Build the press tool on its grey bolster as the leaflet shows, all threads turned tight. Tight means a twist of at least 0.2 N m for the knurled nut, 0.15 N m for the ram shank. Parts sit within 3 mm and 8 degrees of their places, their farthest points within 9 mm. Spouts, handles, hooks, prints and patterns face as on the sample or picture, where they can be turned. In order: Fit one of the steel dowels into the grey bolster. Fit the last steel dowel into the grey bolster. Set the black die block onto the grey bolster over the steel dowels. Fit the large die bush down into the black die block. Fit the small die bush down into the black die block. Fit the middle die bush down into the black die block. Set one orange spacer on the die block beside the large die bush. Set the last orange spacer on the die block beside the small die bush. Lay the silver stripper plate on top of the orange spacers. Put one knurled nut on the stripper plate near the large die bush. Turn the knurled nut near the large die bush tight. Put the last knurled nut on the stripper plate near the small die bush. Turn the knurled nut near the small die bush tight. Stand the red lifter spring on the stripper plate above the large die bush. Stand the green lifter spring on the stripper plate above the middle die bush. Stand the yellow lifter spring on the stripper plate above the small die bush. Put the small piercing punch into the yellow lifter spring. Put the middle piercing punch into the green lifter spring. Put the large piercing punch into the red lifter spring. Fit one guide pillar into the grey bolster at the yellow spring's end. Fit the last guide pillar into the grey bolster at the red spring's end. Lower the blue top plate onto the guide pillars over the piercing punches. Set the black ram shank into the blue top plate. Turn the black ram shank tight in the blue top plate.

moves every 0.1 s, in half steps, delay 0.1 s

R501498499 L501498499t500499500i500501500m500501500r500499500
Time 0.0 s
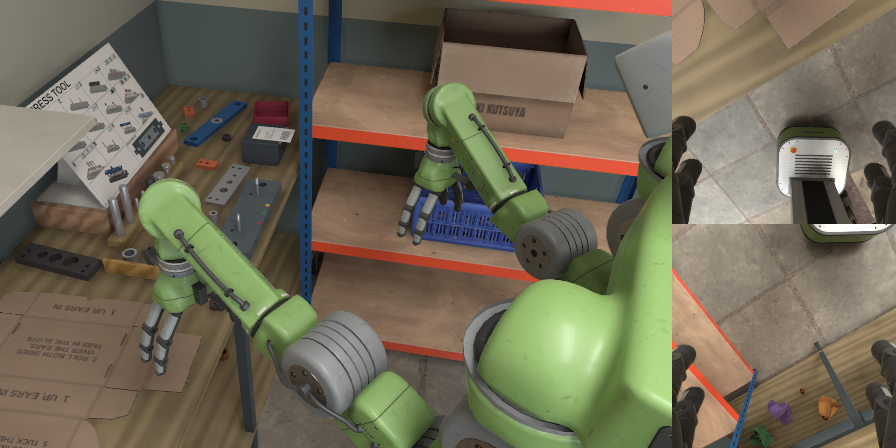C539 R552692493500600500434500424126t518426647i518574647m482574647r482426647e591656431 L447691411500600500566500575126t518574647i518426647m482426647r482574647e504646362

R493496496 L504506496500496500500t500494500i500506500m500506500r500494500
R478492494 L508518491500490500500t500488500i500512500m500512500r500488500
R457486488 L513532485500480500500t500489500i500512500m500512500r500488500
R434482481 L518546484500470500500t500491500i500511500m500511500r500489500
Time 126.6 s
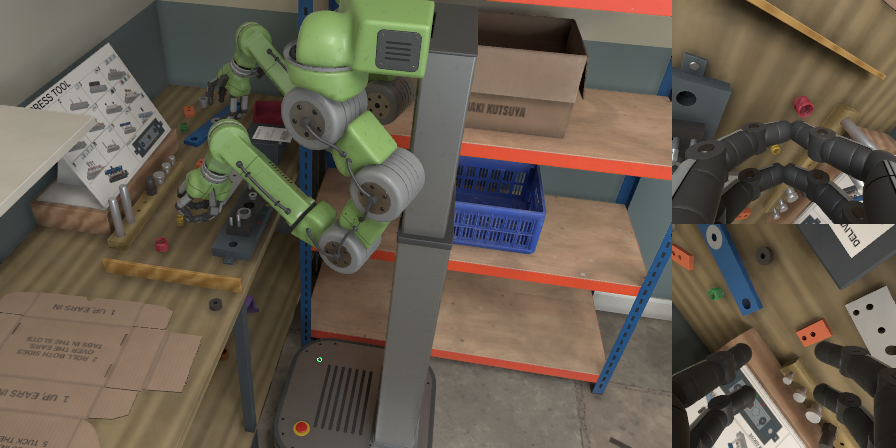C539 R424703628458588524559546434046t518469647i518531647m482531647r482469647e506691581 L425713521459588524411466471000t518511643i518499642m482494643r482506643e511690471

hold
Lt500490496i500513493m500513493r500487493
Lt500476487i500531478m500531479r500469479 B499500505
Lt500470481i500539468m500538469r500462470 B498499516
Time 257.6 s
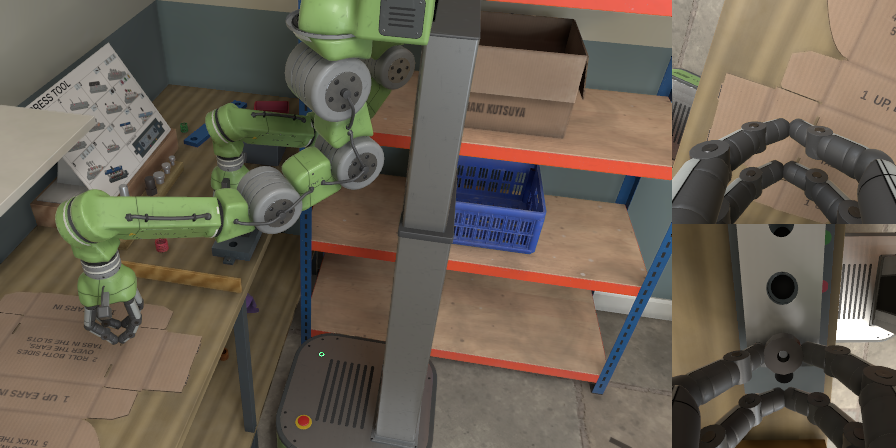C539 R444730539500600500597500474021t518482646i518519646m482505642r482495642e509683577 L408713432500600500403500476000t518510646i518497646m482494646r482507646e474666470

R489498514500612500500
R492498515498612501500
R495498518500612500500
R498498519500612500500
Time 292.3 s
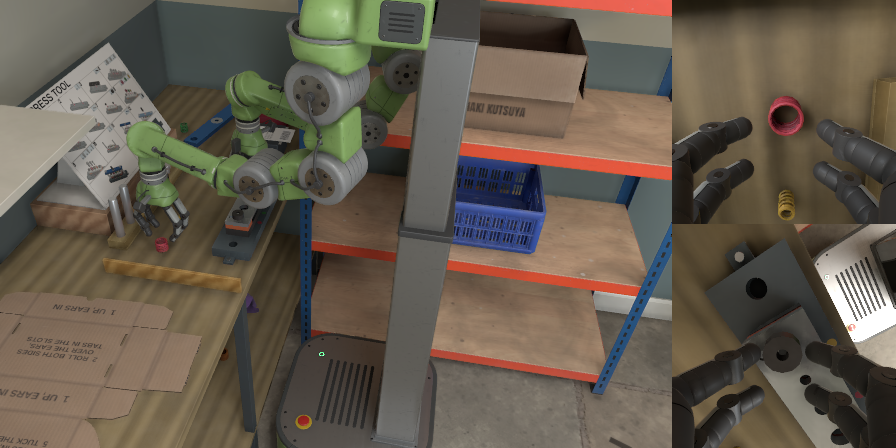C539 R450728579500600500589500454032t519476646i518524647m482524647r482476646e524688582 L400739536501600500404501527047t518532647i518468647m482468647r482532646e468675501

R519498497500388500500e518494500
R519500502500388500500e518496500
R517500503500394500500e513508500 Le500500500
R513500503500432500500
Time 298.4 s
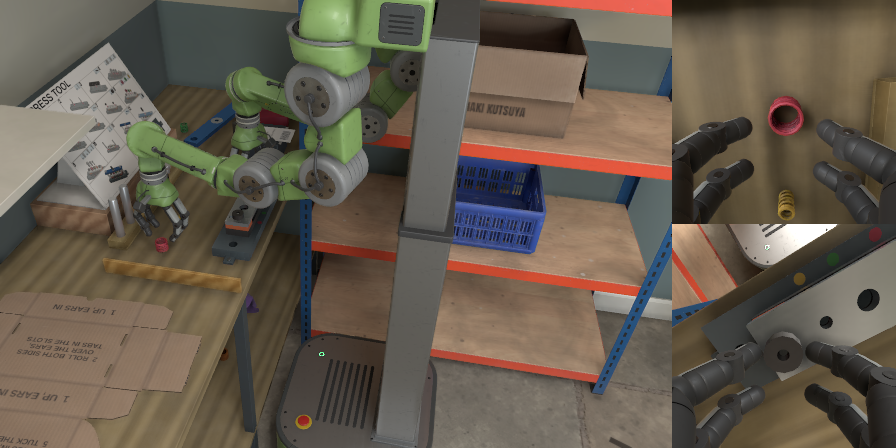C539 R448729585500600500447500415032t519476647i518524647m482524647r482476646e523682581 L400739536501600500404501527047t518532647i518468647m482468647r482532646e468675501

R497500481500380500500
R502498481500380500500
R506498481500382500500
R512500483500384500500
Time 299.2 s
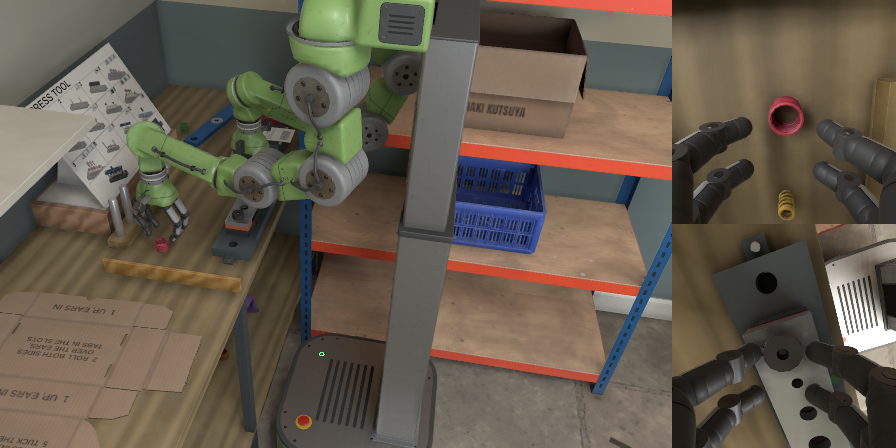C539 R450729579500600500593500464032t519476647i518524647m482524647r482476646e523688582 L400739536501600500404501527047t518532647i518468647m482468647r482532646e468675501

R521500501500382500500e518496500
R519500502500390500500e515506499
R512498501500430500500
R507500501500474500500
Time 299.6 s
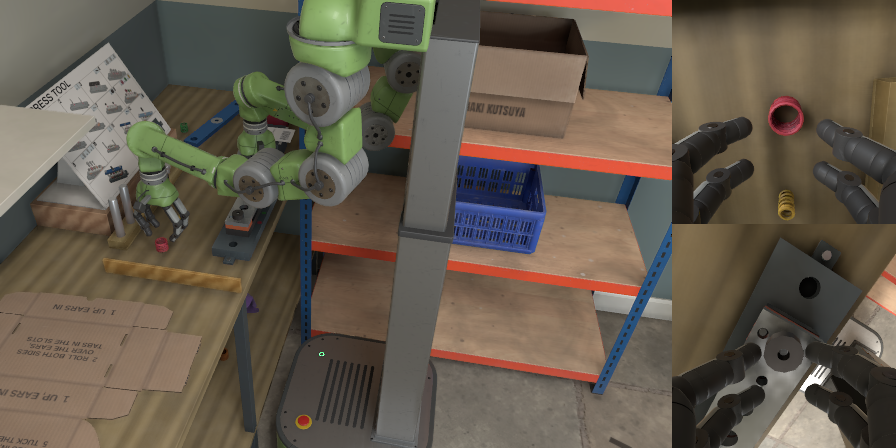C539 R454729579500600500589500546032t519476647i518524647m482524647r482476646e527689582 L400739536501600500404501527047t518532647i518468647m482468647r482532646e468675501

R502498499
R502500499500500500500
hold
hold
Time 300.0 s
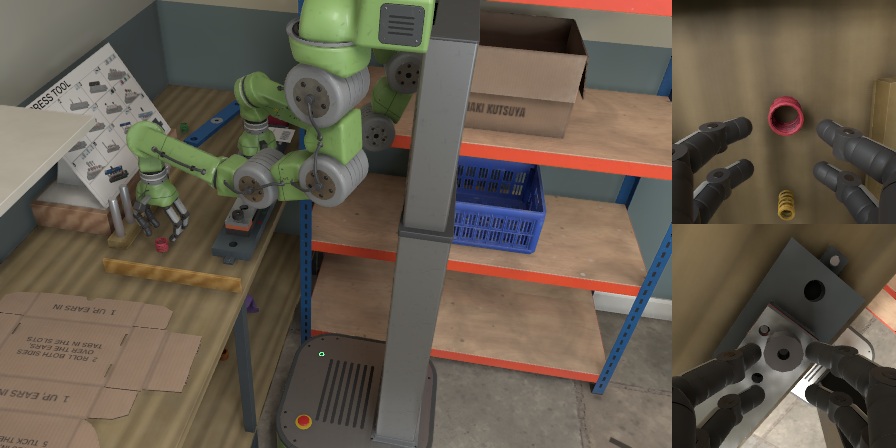C539 R454729579500600500588500548032t519476647i518524647m482524647r482476646e528689582 L400739536501600500404501527047t518532647i518468647m482468647r482532646e468675501

R499498498500508500500t500503500i500497500m500497500r500502500
R499498498500514500500t500506500i500491500m500492500r500508500
R499500498500522500500i500493500m500490500r500510500
R496500497500534500500t500501500i500499500m500495500r500505500
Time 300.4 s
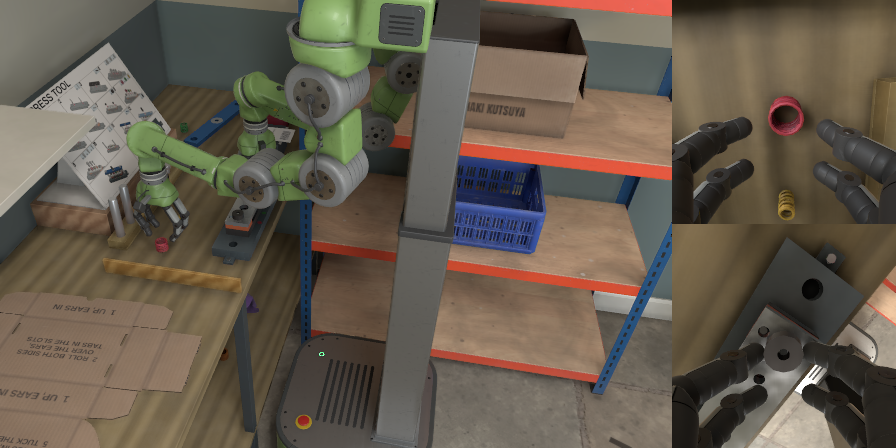C539 R454729579500600500592500539026t519479647i518521648m482518647r482482647e527688582 L400739536501600500404501527047t518532647i518468647m482468647r482532646e468675501

R492500497500568500500m500495500r500504500
R486498498500600500500t500510496i500486495m500491496r500509496
R483498502500616500500t500518493i500476490m500481491r500519491
R484500503500618500500t500522490i500469485m500475486r500525486
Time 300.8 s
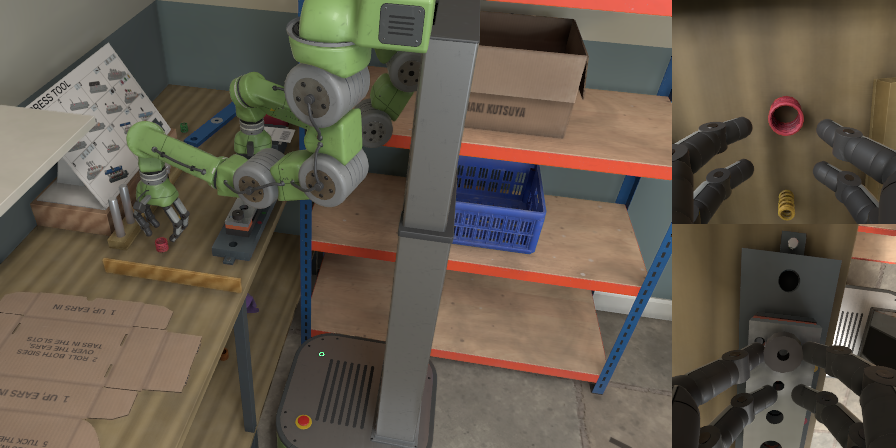C539 R451729578500600500599500486022t519481647i518519647m482511645r482489645e526686582 L400739536501600500404501527047t518532647i518468647m482468647r482532646e468675501

R487498509501620502500m500482490r500518490e488488499
R488498512501618502500t500521491i500469486e490490498
R491498513500618500500e490488498
R495498516500618500500 Le500506500
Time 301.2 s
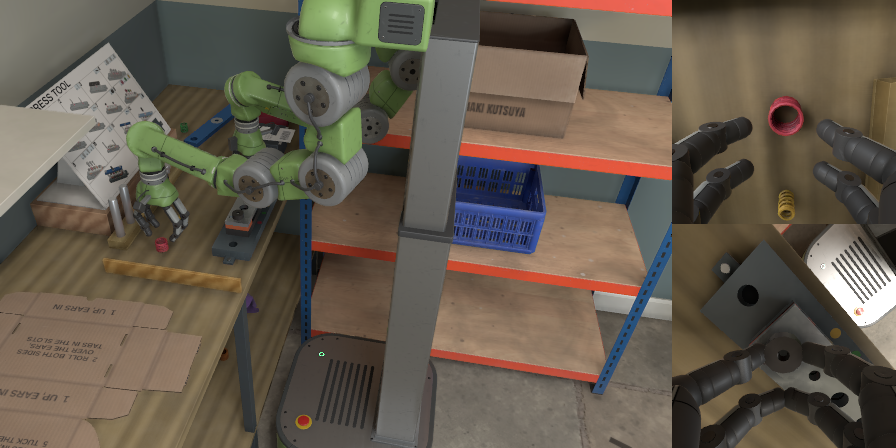C539 R448729581500600500553500415021t518482646i518518646m482505642r482495642e523683581 L400739536501600500404501527047t518532647i518468647m482468647r482532646e468675501

R498498519500620500500
R503498519500620500500
R506498517500618500500
R510498515500618500500
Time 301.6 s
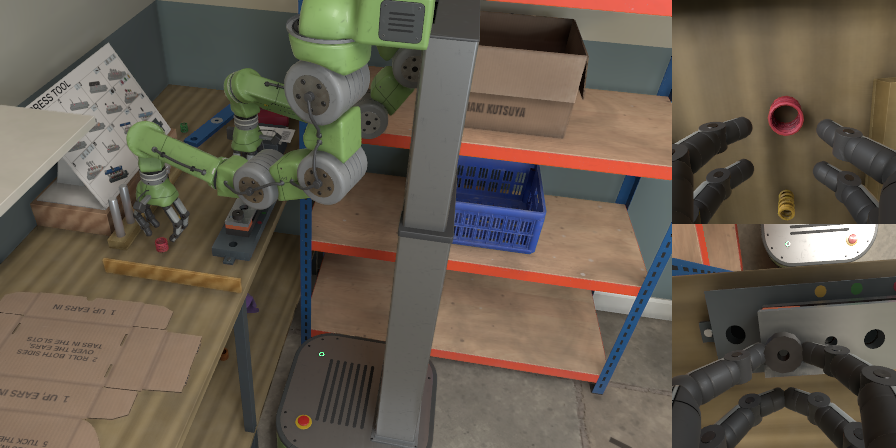C539 R448729585500600499458499409021t518482646i518518647m482505642r482495642e524678581 L400739536501600500404501527047t518532647i518468647m482468647r482532646e468676501

R515498513502618499500
R517498512502620499500
R519498506500620500500e517488498
R521498503500620500500e517502498
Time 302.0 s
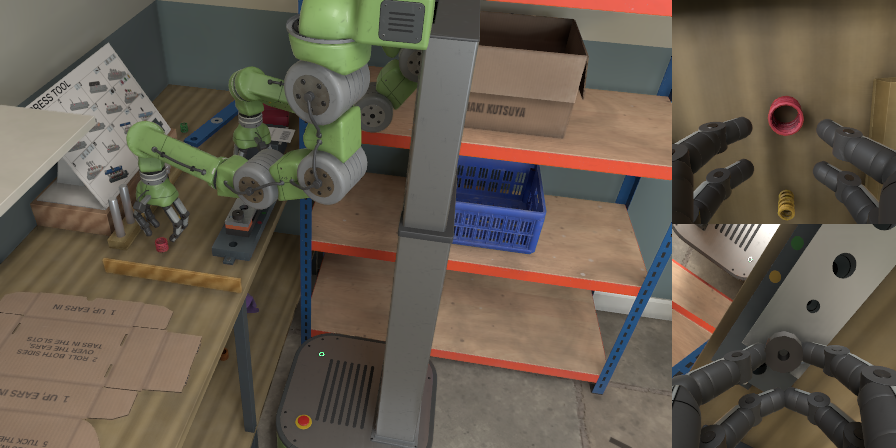C539 R450729587500600500407500464021t518482646i518518647m482505642r482495642e526675580 L400739536501600500404501527047t518532647i518468647m482468647r482532646e468676501

R521498498500618500500e517512498 Le500502500
R520498495500618500500
R518498491500618500500
R516498488500620500500
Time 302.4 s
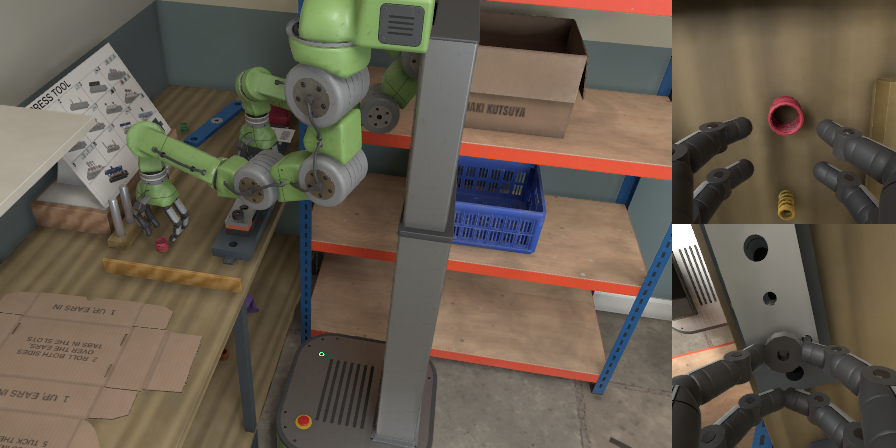C539 R454729587500600500413500549021t518482646i518518647m482505642r482495642e530675580 L400739536501600500404501527047t518532647i518468647m482468647r482532646e468676501

R514498484500620500500
R511498481500618500500
R506498481500618500500
R502500481498612501500
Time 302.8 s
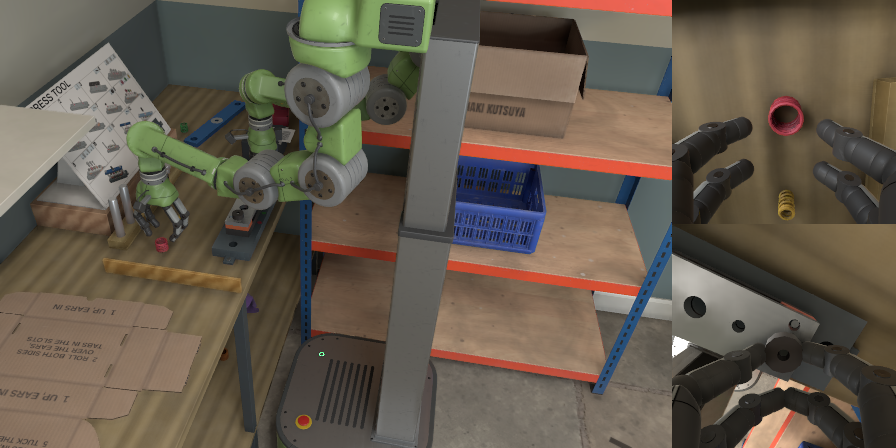C539 R456729583500600500493500600021t518482646i518518647m482505642r482495642e533669581 L400739536501600500404501527047t518532647i518468647m482468647r482532646e468676501

R501498488498570501500
R502498495500526500500
hold
hold
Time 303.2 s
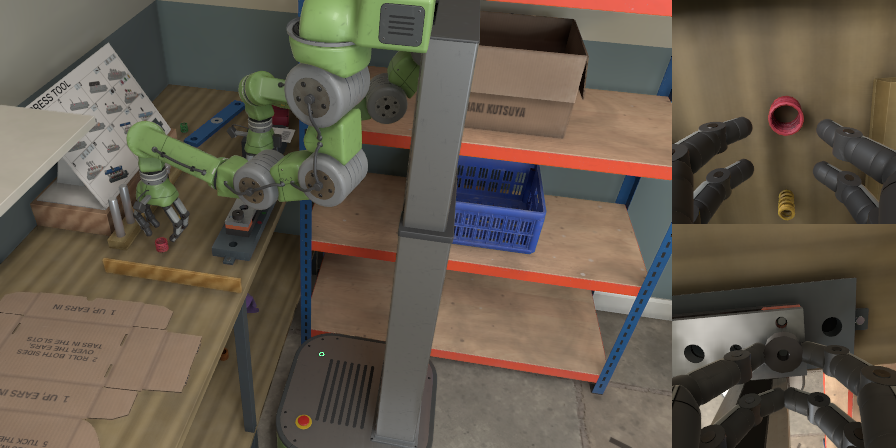C539 R456729582500600500524500597021t518482646i518518647m482505642r482495642e533669581 L400739536501600500404501527047t518532647i518468647m482468647r482532646e468676501

R503498501500494500500t500516494i500476490m500488494r500513494e500514500 Le500498500
R503498501500486500500t500506498i500491497m500496498r500504498
R504498503500476500500t500499500i500501500m500501500r500499500
R503500505498464501500t500499500i500501500m500501500r500499500
